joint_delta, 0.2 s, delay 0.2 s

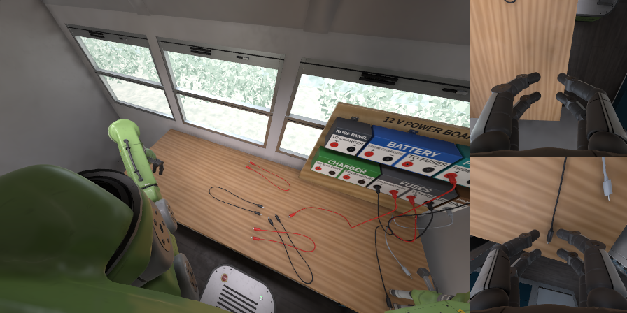R joints 56 5 8 101 126 147 137, 317 -503 83, 9 3 -100, 34 -94 0, 26, tips 18 -21 146, 18 21 147, -18 22 146, -18 -21 146. L joints 53 -18 85 49 66 -155 14, 325 525 223, 0 0 -100, -100 -2 0, 26, tips 18 21 147, 18 -21 147, -18 -21 147, -18 21 147. Torso joints 743. Base. Camera 103 31 826, 59 26 -76, 40 -92 0

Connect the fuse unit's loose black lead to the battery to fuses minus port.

R517505475491544440536501t500500500i500501500m500500500r500500500 L499501499500499500500499t500499500i500500500m500500500r500500500 B500500500
